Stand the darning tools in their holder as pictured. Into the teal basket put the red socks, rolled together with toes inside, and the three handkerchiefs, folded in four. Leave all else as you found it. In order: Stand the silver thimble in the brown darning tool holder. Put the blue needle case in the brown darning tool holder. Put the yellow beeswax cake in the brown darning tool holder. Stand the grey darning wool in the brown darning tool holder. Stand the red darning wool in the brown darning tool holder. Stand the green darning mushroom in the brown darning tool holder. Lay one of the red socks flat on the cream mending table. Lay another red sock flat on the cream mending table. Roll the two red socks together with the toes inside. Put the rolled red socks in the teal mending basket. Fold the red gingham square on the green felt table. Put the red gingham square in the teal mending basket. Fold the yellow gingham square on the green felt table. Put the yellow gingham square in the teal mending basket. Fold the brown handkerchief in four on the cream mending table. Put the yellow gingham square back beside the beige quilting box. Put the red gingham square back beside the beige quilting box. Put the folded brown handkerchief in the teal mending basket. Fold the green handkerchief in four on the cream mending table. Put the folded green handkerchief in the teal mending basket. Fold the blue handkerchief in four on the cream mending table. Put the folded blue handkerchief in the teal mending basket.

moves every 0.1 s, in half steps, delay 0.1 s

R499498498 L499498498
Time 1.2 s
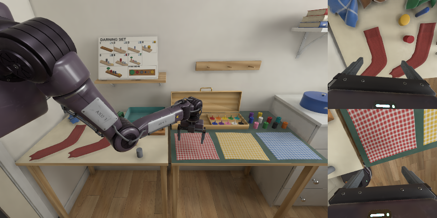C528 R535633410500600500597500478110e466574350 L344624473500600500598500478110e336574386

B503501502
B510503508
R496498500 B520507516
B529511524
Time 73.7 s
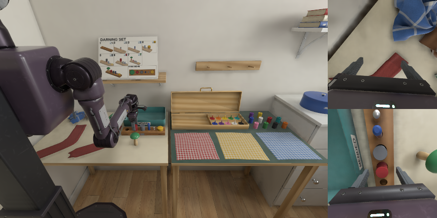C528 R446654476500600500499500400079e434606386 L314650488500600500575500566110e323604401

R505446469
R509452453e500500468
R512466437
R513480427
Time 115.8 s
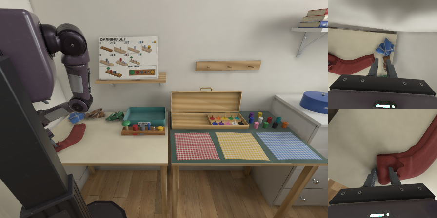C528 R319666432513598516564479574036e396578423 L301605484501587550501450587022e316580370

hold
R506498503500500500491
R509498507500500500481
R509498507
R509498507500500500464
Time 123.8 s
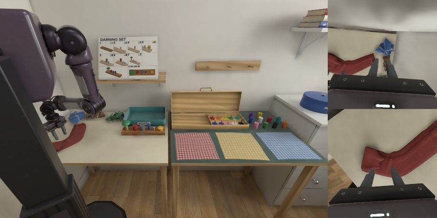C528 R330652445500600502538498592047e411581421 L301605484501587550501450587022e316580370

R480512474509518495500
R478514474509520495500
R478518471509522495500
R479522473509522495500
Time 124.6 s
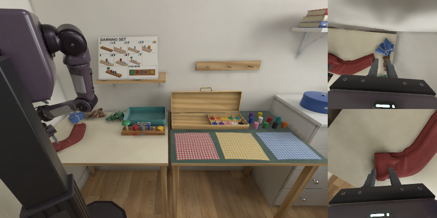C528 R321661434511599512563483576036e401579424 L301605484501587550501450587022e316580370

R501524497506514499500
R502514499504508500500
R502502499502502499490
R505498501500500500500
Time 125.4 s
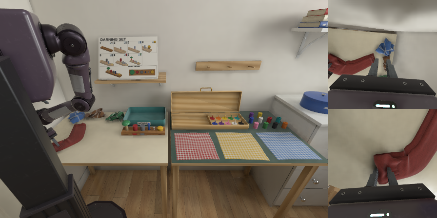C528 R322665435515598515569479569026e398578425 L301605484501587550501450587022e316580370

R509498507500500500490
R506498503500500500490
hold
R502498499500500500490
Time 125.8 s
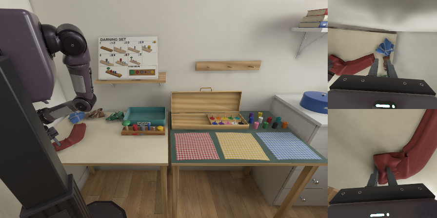C528 R324665436515598515569479569017e399578425 L301605484501587550501450587022e316580370

R502500499500500500492
R502500499500500500492
R502498499501500502492
hold
R502500499
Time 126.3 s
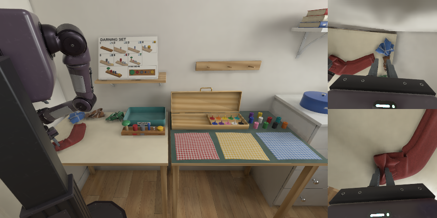C528 R324665436514598515569479569008e399578426 L301605484501587550501450587022e316580370

hold
hold
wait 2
R502490499489496509500
R503480501480492517500
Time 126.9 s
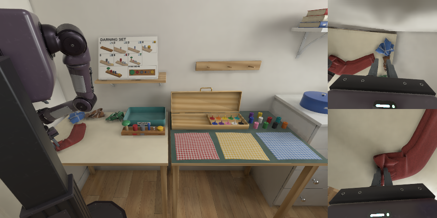C528 R324665436514598515569479569008e400578426 L301605484501587550501450587022e316580370

R508476505479492519500
R508476509479492519500
R510478513479492519500
R511480514479492519500
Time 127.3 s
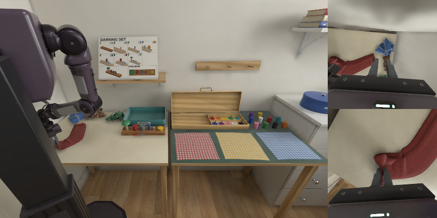C528 R325660438500600500566500575008e408580421 L301605484501587550501450587022e316580370

R514482515478492518500
R515484517478492518500e487500478
R516488519478492518500
R516492523476492519500
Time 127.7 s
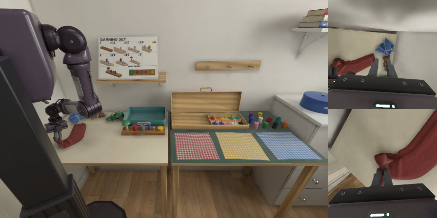C528 R327656441486598483560522577008e409581414 L301605484501587550501450587022e316580370

R517496520475492517500
R516498519477490516500
R515502517477490516500
R514506520474492515500
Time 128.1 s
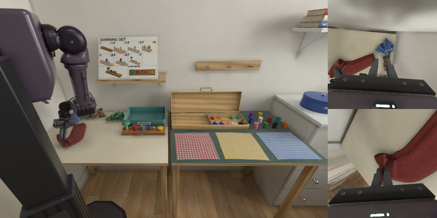C528 R331656446476590465551543575008e402580415 L301605484501587550501450587022e316580370

R513508518474492515500
R511510514476492514500
R512514512476492514500
R512516512476492514500e481460595
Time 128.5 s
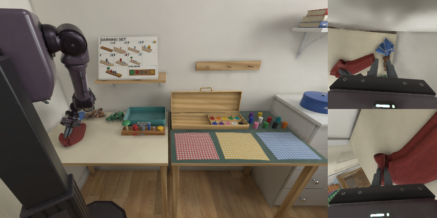C528 R333658450468579447540562568008e397577429 L301605484501587550501450587022e316580370

R507518508477494511500e477450595
R505518504480494509500e481450581
R503510494484494509500e490464550
hold
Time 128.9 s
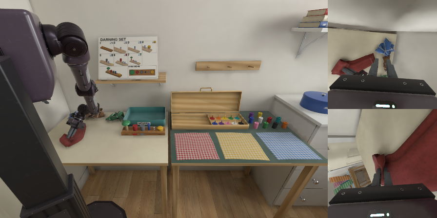C528 R335662453464565433530576557008e393567448 L301605484501587550501450587022e316580370

R501498490
hold
hold
hold
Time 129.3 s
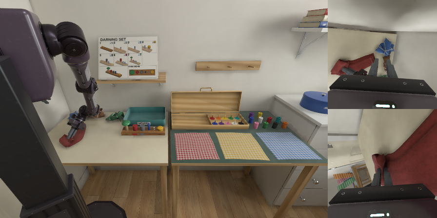C528 R334662452464562430527579555008e393565450 L301605483501587550501450587022e316579370

hold
R501498495
hold
hold
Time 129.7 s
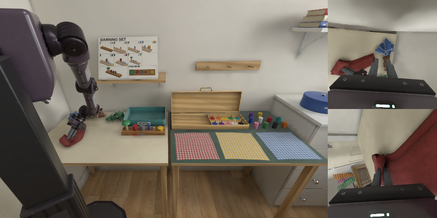C528 R334662452464562430527579555008e393566450 L301605484501587550501450587022e316579370

hold
R504498502510500494505e499518475
R505498504522500487511
R504496500527500486500
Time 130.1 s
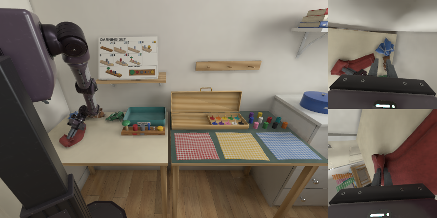C528 R335663453465565432529576558008e393567448 L301605484501587550501450587022e316580370

R503494498527500486516
R503496501527500486500
R503498505527500486506
R504500507525500487500
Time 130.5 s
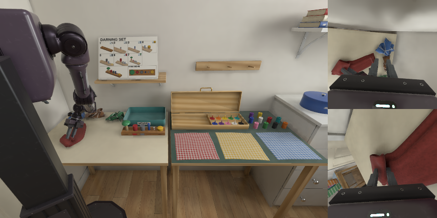C528 R336662453473581447536559572024e396576432 L301605483501587550501450587022e316580370

R504500507527500486505
R506502506527500486500
R505504504527500486503
R505506504528500488500
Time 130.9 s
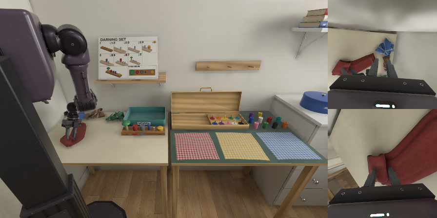C528 R336662455482592464541540582035e401579423 L301605484501587550501450587022e316580370

R503506505528500488500
R502506503527500486500
R501506502525500487500
R502504499517500493500
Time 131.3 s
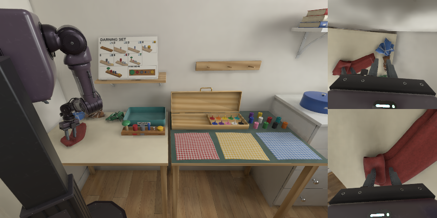C528 R337664456492598484544518588038e409580421 L301605484501587550501450587022e316580370

R502498499
R502488496503498498500
R502476496507496496500
R499466491511496496500
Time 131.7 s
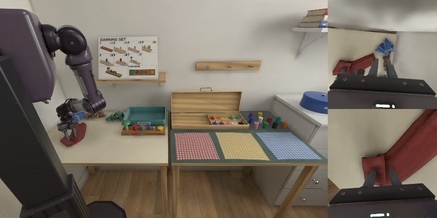C528 R337663456495600492544509589038e412580422 L301605484501587550501450587022e316580370

R495464484513496495500
R492466479515494494500
R492472475515494494500
R491480473510496494500
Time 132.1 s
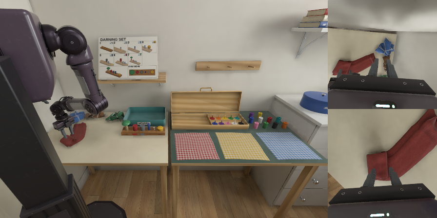C528 R336656453500600501541499591038e415581421 L301605484501587550501450587022e316580370

R493486476509496495500
R495492484
hold
hold
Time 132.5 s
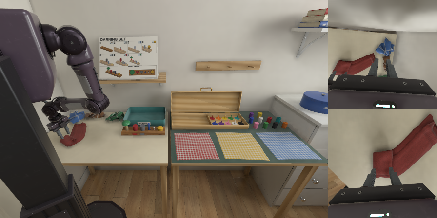C528 R334653449503600508538491592038e416580423 L301605484501587550501450587022e316580370

hold
hold
hold
R500498500
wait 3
R498506492505504497503
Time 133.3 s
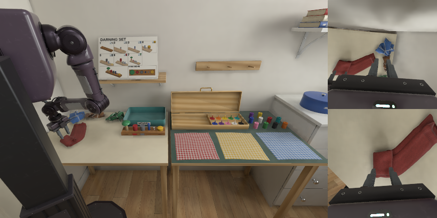C528 R334653449503600508538492592038e416580423 L301605484501587550501450587022e316580370

R497512483511506496500
R499520479513508495500
R501528483515510494495
R502532487516512491500
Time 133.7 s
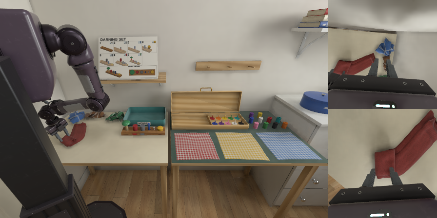C528 R334657446507599515543483589041e415580426 L301605484501587550501450587022e316580370

R504534495516512491500
R504530500513508495505
R506524503511506496500
R506512503
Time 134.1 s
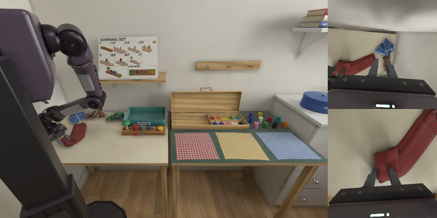C528 R334664446514596525548471583036e411578431 L301605484501587550501450587022e316580370

R503502501502502499490
R504498502500500500490
R505498504500500500491
R507500508
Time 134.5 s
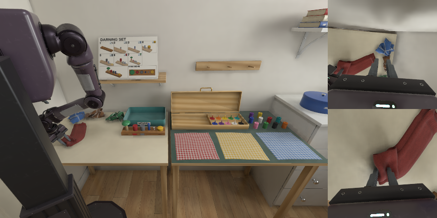C528 R335665446516595527549469582026e409578432 L301605484501587550501450587022e316580370

R507500508500500500490
R506498506
R506498506
R504498502500500500492
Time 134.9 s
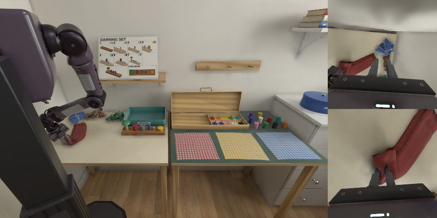C528 R336665448516595527549469582016e410578433 L301605484501587550501450587022e316580370

R502500499500500500492
R501500497500500500495
hold
hold
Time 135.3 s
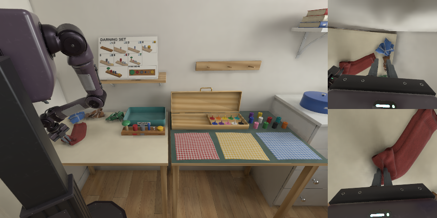C528 R337665448516595527549469582007e411578433 L301605484501587550501450587022e316580370

R500500500
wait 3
R503498494
R505498488499500503500
R505500481
R507500473498500501500
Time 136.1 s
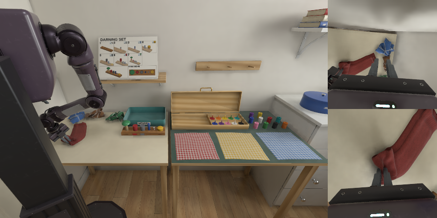C528 R337664447515595527549469582007e412578433 L301605484501587550501450587022e316580370

R509500464497502502500
R512498461495502503500
R511498456497502502500
R512500453497502502500
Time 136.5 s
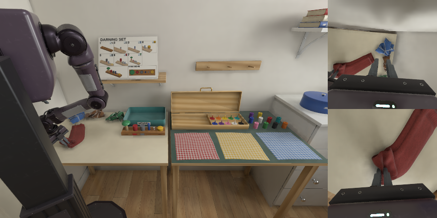C528 R338664441514596524550472582007e414578430 L301605484501587550501450587022e316580370

R510498454495502503500
R510498454495502503500
R511500456497502502500
R511500459497500502500
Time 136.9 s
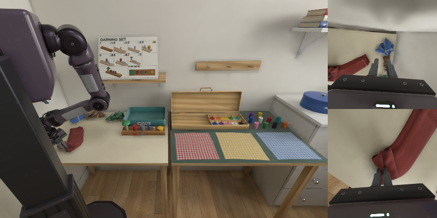C528 R341664431512597521552476582007e418579428 L301605484501587550501450587022e316580370

R508498463497500502500
R508498470497502502500
R506500478
R503500485498500501500
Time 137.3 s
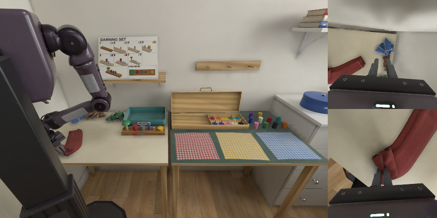C528 R343664423511598519553478582007e420579426 L301605484501587550501450587022e316580370

R501498490
hold
hold
hold
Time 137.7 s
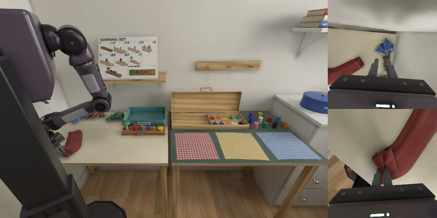C528 R343664421511598518553479582007e421579425 L301605484501587550501450587022e316580371

hold
Re492498507
Re486498515
R500500500e482496520
Re479496519
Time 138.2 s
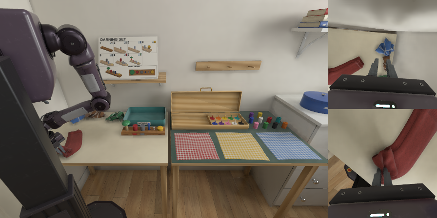C528 R343664421511598518553479582007e419579427 L301605484501587550501450587022e316580370

Re476496519
Re474494522
Re469492525
Re465490528
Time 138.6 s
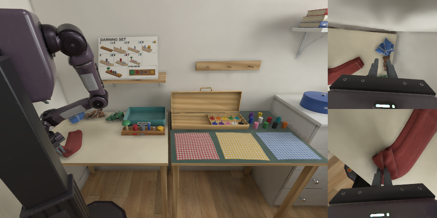C528 R343664421511598518553479582007e414578432 L301605484501587550501450587022e316580370

R499500498e462488530
Re459484533
Re457478537
Re455474538
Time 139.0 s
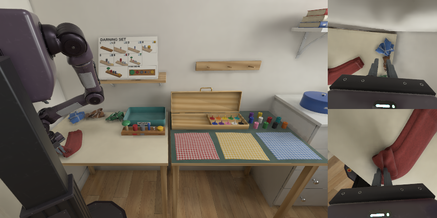C528 R343664421511598518553479582007e407575439 L301605484501587550501450587022e316580370

Re452472537
Re449468539
R501498497e447464536
R499498498498500501500e448460533
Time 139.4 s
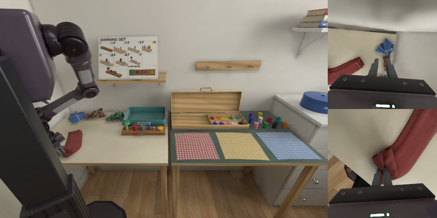C528 R343664421511598518553479582007e396569447 L301605484501587550501450587022e316580370

R501492502493494504500e478464538
R502482503487486510500e516470546
R505478504482482513500
R504478507479482512500
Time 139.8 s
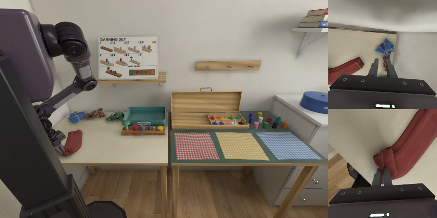C528 R343662422505599512548487587007e392562455 L300605483501587550501450587022e316580370

R504480511481480511500
R502480515481480511500
R501480518481482511500
R502482520480482509500
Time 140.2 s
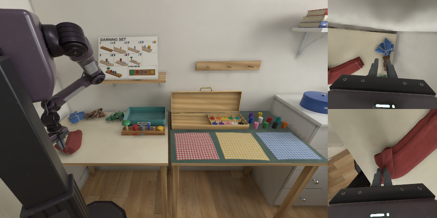C528 R344657425496600498535503594007e401555465 L301605484501587550501450587022e316580370

R504486523480480509500
R504486526480480509500
R504490526479480508500
R502492527479480508500
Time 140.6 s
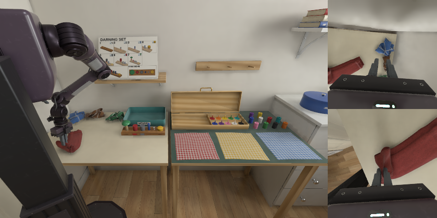C528 R344654430490598482520520596006e409549471 L301605484501587550501450587022e316580370

R505496527478480506500e504478514
R505498527480480505500
R502500527480480505500
R504504526479480503500
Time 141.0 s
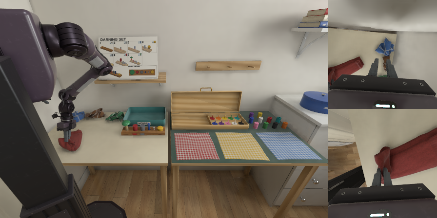C528 R345654437490593465504536593006e411545474 L301605484501587550501450587022e316580370

R504506523478478502500
R503508521478478502500
R502510520478480502500
R503514517479480501500
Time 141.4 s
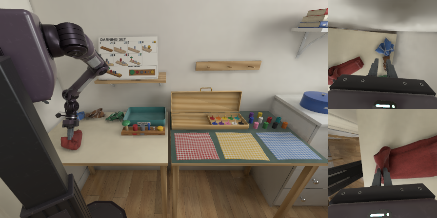C528 R346656442496586448489551585006e405545473 L301605484501587550501450587022e316580370

R503516512479480501500
R504518507478478499500
R504518502480480498500
R505518501484484496500e402530421
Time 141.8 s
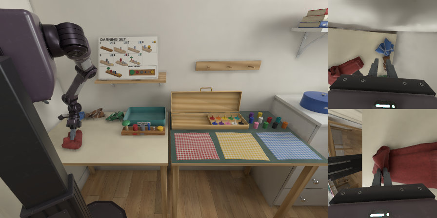C528 R346660445505576435477564573006e389548467 L301605484501587550501450587022e316580370

R499510503487486498500e423530420
R492498502e459518450
R497496499498498501500e487506482
hold
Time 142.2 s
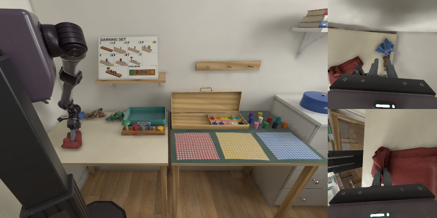C528 R345661446511570430472570566006e374553453 L300605483501587550501450587022e316580370

hold
hold
hold
hold
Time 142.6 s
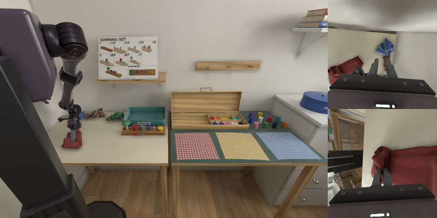C528 R346662446511570430472570565006e374553453 L301605484501587550501450587022e316580370

R504496495
hold
hold
R508496493507506500500e524490530
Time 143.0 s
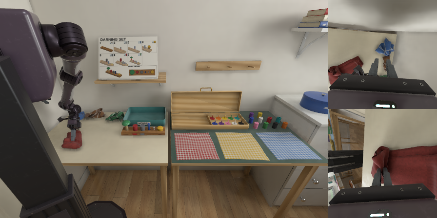C528 R346662446511570430472570566006e374553453 L301605484501587550501450587022e316580370

R508490490512512500500e557480561
R504480495514514501500e579476567
R500476493518516503500e592484557
R498476489521520504500
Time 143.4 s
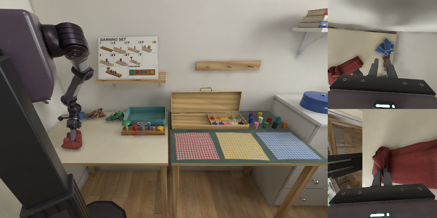C528 R346659445505577436478563574006e386549464 L301605484501587550501450587022e316580370

R497478483522520501500
R497480479522520498500
R496484477522520498500
R497488476519520500500
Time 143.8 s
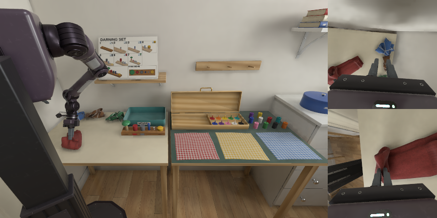C528 R346655442496586450490550586006e405547472 L301605484501587550501450587022e316580370

R498494485510512501500
hold
hold
R501498497
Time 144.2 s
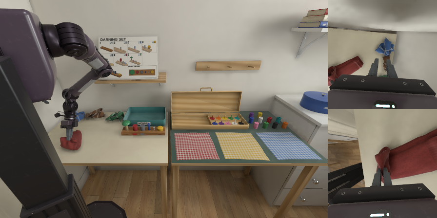C528 R346654440492589456496544590006e411547472 L301605484501587550501450587022e316580370

hold
R500498496504502500500
R498498485514510496500
R497500476523520496500
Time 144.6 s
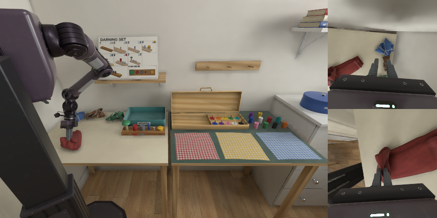C528 R345654439492591458498542591006e411547472 L301605484501587550501450587022e316580370

R497500472527522495500
R499502470526520494500
R497504472525520492500
R496508474523518491500
